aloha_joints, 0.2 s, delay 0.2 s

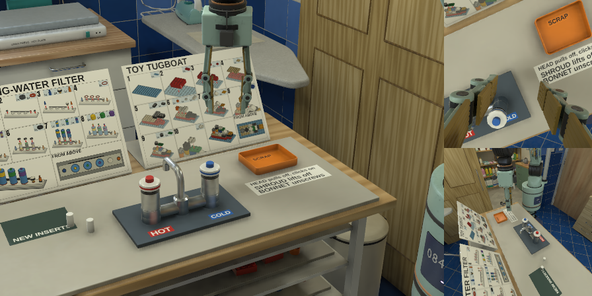R joints 54 24 115 -2 41 69, 404 -525 252, -1 -1 -100, -85 53 0, 68. Torso joints 151. Camera 1171 810 886, -44 -78 -44, -87 49 1
[0.942, 0.413, 2.015, -0.026, 0.711, 1.204, 0.38, 0.151]

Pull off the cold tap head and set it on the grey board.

[0.813, 0.445, 2.045, -0.001, 0.649, 1.850, 0.38, 0.151]
